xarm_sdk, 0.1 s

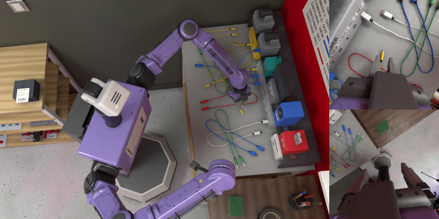R 490 -114 436, 0 0 -100, 0 -100 0, 94. L 544 369 68, 28 -27 -92, -71 -71 -1, 24. Base. Camera 423 -268 1528, -17 32 -93, 95 31 -7
right.set_servo_cartesian([490.0, -114.5, 436.0, -180.0, 0.0, -0.1])
right.set_gripper_position(850)
left.set_servo_cartesian([544.3, 369.1, 67.9, -179.5, -22.9, -45.2])
left.set_gripper_position(215)
base.move(0.0, 0.0, 0.0)

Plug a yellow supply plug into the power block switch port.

right.set_servo_cartesian([489.7, -114.2, 436.0, -180.0, -0.1, -0.1])
left.set_servo_cartesian([549.2, 368.5, 51.6, -180.0, -27.2, -45.5])
